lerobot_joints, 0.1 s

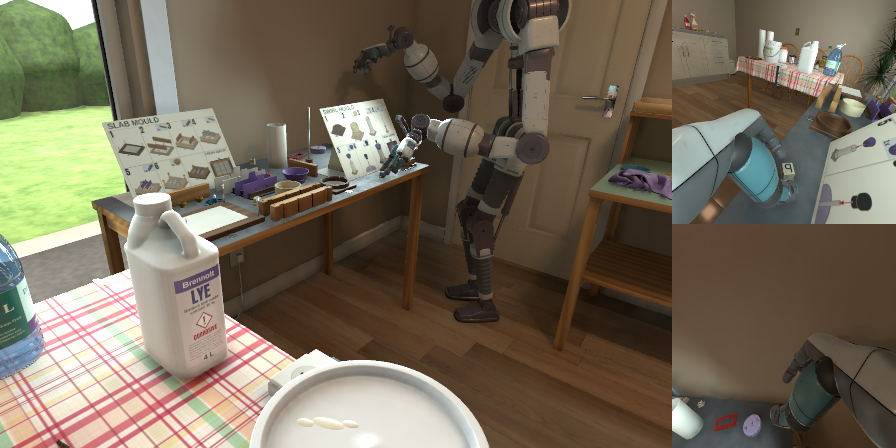R joints 15 33 4 135 22 -86 79, 598 -307 1132, 49 47 -73, 70 -72 1, 25, tips 22 26 153, 22 89 155, 9 54 93. L joints -1 12 -25 112 -44 -88 132, 515 222 787, 65 4 -76, 5 -100 0, 24, tips 21 -27 153, 22 -89 155, 8 -54 93. Torso joints 565. Base. Camera 709 1972 1304, 0 -92 -40, -100 0 1
{"right_j1.pos": 15.1, "right_j2.pos": 32.7, "right_j3.pos": 4.1, "right_j4.pos": 134.7, "right_j5.pos": 21.9, "right_j6.pos": -85.7, "right_j7.pos": 79.2, "right_grip.pos": 21, "right_thumb_x.pos": 21.6, "right_thumb_y.pos": 26.5, "right_thumb_z.pos": 153.3, "right_index_x.pos": 22.1, "right_index_y.pos": 89.1, "right_index_z.pos": 154.7, "right_middle_x.pos": 8.8, "right_middle_y.pos": 54.2, "right_middle_z.pos": 92.7, "left_j1.pos": -1.2, "left_j2.pos": 12.3, "left_j3.pos": -24.7, "left_j4.pos": 112.4, "left_j5.pos": -44.3, "left_j6.pos": -87.5, "left_j7.pos": 131.6, "left_grip.pos": 21, "left_thumb_x.pos": 21.4, "left_thumb_y.pos": -26.9, "left_thumb_z.pos": 153.4, "left_index_x.pos": 22.4, "left_index_y.pos": -89.1, "left_index_z.pos": 154.7, "left_middle_x.pos": 8.3, "left_middle_y.pos": -54.4, "left_middle_z.pos": 93.0, "t1.pos": 565.3, "forward.pos": 0.0, "left.pos": 0.0, "turn_left.pos": 0.0}

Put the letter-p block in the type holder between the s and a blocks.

{"right_j1.pos": 15.0, "right_j2.pos": 32.7, "right_j3.pos": 4.1, "right_j4.pos": 134.6, "right_j5.pos": 21.9, "right_j6.pos": -85.6, "right_j7.pos": 79.2, "right_grip.pos": 21, "right_thumb_x.pos": 21.7, "right_thumb_y.pos": 26.4, "right_thumb_z.pos": 153.3, "right_index_x.pos": 22.0, "right_index_y.pos": 88.9, "right_index_z.pos": 154.7, "right_middle_x.pos": 8.8, "right_middle_y.pos": 54.2, "right_middle_z.pos": 92.9, "left_j1.pos": -1.2, "left_j2.pos": 12.2, "left_j3.pos": -24.7, "left_j4.pos": 111.6, "left_j5.pos": -44.3, "left_j6.pos": -87.1, "left_j7.pos": 131.9, "left_grip.pos": 21, "left_thumb_x.pos": 21.3, "left_thumb_y.pos": -26.9, "left_thumb_z.pos": 153.4, "left_index_x.pos": 21.9, "left_index_y.pos": -88.7, "left_index_z.pos": 154.8, "left_middle_x.pos": 8.2, "left_middle_y.pos": -54.4, "left_middle_z.pos": 93.4, "t1.pos": 565.9, "forward.pos": 0.1, "left.pos": 0.2, "turn_left.pos": 0.0}
